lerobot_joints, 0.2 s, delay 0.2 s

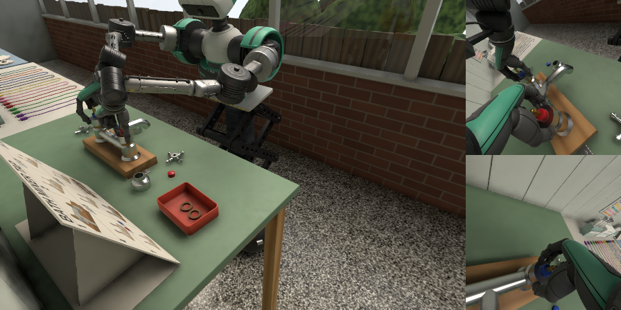R joints 118 22 -102 84 69 -94 101, 617 -91 962, 0 0 -100, 75 -66 0, 39, tips 14 19 124, 24 72 125, 6 72 125, -10 41 57, -22 41 52. L joints 98 21 -68 49 109 -92 -71, 618 88 962, 0 -1 -100, 19 98 -1, 38, tips 15 -19 124, 24 -72 125, 6 -71 125, -10 -42 56, -22 -41 51. Torso joints 184. Base. Camera 942 839 1380, -61 -56 -56, -66 75 -4
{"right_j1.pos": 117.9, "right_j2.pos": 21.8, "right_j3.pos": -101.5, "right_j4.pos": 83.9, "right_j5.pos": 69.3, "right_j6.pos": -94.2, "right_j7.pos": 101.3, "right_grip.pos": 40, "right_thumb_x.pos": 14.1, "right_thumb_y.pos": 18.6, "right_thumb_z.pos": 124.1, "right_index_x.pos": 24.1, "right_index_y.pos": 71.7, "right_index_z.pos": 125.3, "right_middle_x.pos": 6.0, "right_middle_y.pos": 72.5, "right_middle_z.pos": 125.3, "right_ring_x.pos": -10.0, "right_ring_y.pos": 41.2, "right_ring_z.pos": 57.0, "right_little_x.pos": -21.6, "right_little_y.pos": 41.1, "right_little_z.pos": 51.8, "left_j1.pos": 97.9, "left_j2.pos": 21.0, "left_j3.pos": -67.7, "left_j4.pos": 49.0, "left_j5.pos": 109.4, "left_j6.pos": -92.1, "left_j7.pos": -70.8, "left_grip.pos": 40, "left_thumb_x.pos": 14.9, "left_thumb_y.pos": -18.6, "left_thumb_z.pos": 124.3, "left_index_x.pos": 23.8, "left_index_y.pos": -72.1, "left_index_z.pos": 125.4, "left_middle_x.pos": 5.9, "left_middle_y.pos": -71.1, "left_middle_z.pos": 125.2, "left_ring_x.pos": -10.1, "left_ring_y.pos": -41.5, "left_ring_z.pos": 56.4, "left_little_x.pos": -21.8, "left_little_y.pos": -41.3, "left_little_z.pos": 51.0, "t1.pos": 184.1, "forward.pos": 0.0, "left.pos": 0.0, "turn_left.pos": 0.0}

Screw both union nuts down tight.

{"right_j1.pos": 117.5, "right_j2.pos": 18.9, "right_j3.pos": -101.5, "right_j4.pos": 80.0, "right_j5.pos": 70.5, "right_j6.pos": -98.4, "right_j7.pos": 105.6, "right_grip.pos": 25, "right_thumb_x.pos": 16.6, "right_thumb_y.pos": 37.3, "right_thumb_z.pos": 120.4, "right_index_x.pos": 22.8, "right_index_y.pos": 64.8, "right_index_z.pos": 123.6, "right_middle_x.pos": 5.7, "right_middle_y.pos": 63.7, "right_middle_z.pos": 122.6, "right_ring_x.pos": -10.6, "right_ring_y.pos": 41.6, "right_ring_z.pos": 56.6, "right_little_x.pos": -21.4, "right_little_y.pos": 41.5, "right_little_z.pos": 51.4, "left_j1.pos": 99.0, "left_j2.pos": 17.7, "left_j3.pos": -67.8, "left_j4.pos": 43.5, "left_j5.pos": 109.5, "left_j6.pos": -96.8, "left_j7.pos": -77.6, "left_grip.pos": 24, "left_thumb_x.pos": 17.2, "left_thumb_y.pos": -37.2, "left_thumb_z.pos": 120.4, "left_index_x.pos": 22.7, "left_index_y.pos": -62.9, "left_index_z.pos": 123.4, "left_middle_x.pos": 6.0, "left_middle_y.pos": -64.7, "left_middle_z.pos": 123.2, "left_ring_x.pos": -10.5, "left_ring_y.pos": -42.9, "left_ring_z.pos": 55.6, "left_little_x.pos": -21.5, "left_little_y.pos": -41.7, "left_little_z.pos": 50.5, "t1.pos": 183.9, "forward.pos": 0.0, "left.pos": 0.0, "turn_left.pos": 0.0}
